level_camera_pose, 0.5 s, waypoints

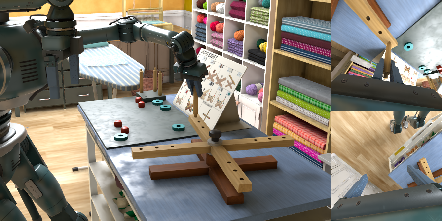R -231 274 968, 0 100 0, 17 0 99, 110. L 110 441 1476, 27 91 33, -77 0 64, 17. Base. Camera 634, 0 33 95, 100 0 0
R442568492500600500517500599110 L527610619527591533423500564017 B500500500

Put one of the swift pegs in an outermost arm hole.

R442569492 L527610619526592531423500564024
